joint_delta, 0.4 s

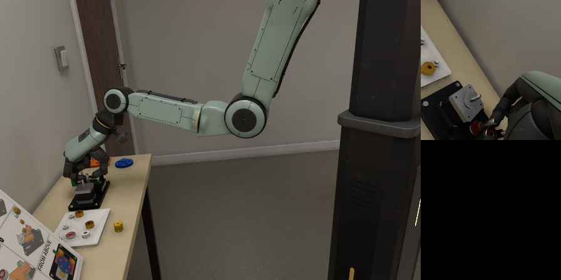R joints -32 13 89 11 -64 -39, 564 351 886, 23 -10 -97, 41 91 0, 7, tips 22 37 129, 24 71 131, 8 54 76, -14 52 68. Torso joints 750. Base. Camera -307 644 1313, 69 -62 -36, -68 -73 -6

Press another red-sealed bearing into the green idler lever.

R500501484501515497493t501514494i502488494m500499501r500500500 B500500500
